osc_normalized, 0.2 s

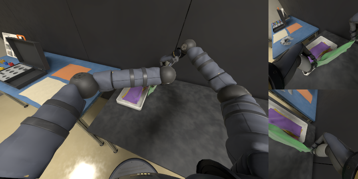R 678 -312 195, 9 -10 -99, 73 69 0, 0, tips 10 41 125, 17 51 125, 6 45 63, -10 43 56, -22 42 51. L 535 -174 187, 24 -28 -93, -75 -66 0, 0, tips 14 -30 124, 18 -44 123, 7 -45 63, -10 -43 56, -22 -42 51. Base. Head -8 46. Camera 131 -11 581, 69 -10 -72, -14 -99 0

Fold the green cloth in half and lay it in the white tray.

[0.000, 0.000, 0.000, 0.000, 0.000, 0.000, 1.00, 0.000, 0.000, 0.000, 0.000, 0.000, 0.000, 0.000, 0.000, 0.000, 0.000, 0.000, 0.000, 0.000, 0.000, 0.000, 0.000, 0.000, 0.000, 0.000, 0.000, 0.000, 1.00, 0.000, 0.000, 0.000, 0.000, 0.000, 0.000, 0.000, 0.000, 0.000, 0.000, 0.000, 0.000, 0.000, 0.000, 0.000, 0.000, 0.000, 0.160, 0.000, 0.000]
